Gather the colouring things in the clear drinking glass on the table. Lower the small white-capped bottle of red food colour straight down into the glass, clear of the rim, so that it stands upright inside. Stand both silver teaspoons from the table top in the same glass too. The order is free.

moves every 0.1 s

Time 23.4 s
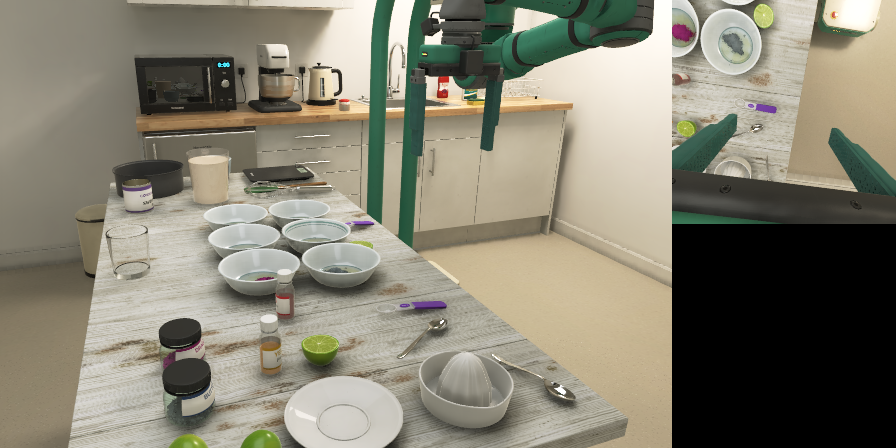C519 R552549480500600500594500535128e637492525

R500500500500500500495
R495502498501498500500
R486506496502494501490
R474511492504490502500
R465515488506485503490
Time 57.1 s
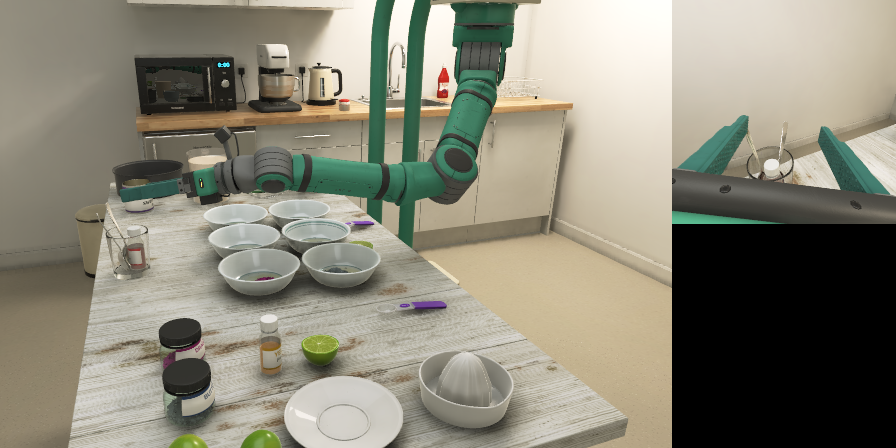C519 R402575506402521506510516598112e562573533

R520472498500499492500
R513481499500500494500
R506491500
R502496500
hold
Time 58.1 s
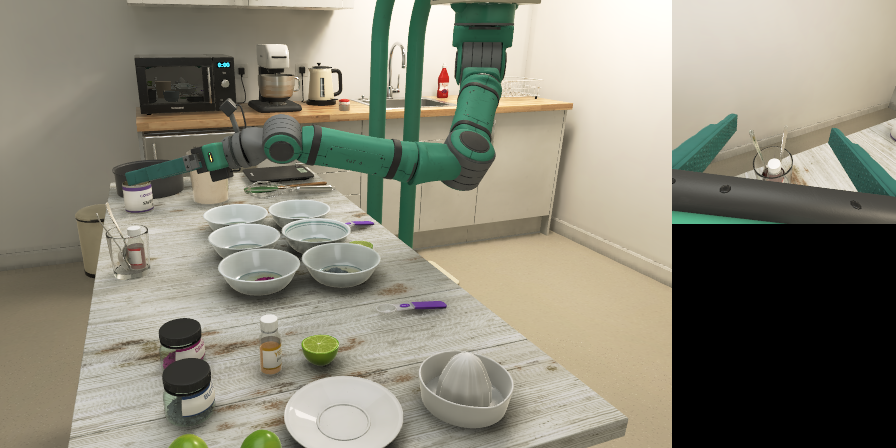C519 R407568505404528506511516598128e568563526

hold
hold
hold
hold
hold
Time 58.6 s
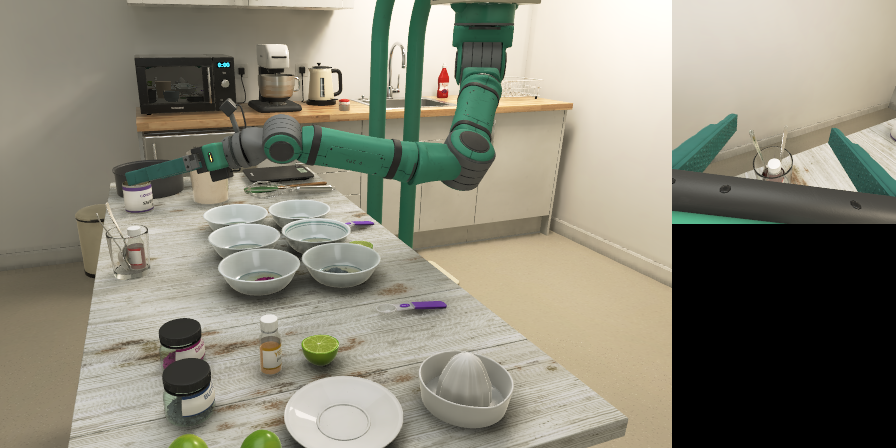C519 R407568505404528506511516598128e568563526

done
